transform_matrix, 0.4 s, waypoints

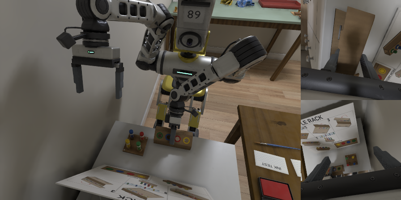R 499 -210 385, 43 5 -90, 4 -100 -3, 110. L 383 6 31, 57 4 -82, 82 6 57, 50. Base. Camera 769 26 689, -66 -21 -72, -28 96 -2
right matrix: 0.901 0.039 0.433 0.499 0.022 -0.999 0.046 -0.210 0.434 -0.032 -0.900 0.385; gripper: 0.110
left matrix: -0.067 0.819 0.570 0.383 0.998 0.056 0.037 0.006 -0.001 0.572 -0.821 0.031; gripper: 0.050
base: 0.000 0.000 0.000

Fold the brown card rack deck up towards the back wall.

right matrix: 0.901 0.040 0.431 0.500 0.022 -0.999 0.046 -0.210 0.432 -0.032 -0.901 0.384
left matrix: -0.066 0.807 0.587 0.382 0.998 0.051 0.043 0.006 0.004 0.589 -0.808 0.020; gripper: 0.044
base: -0.001 0.000 0.000
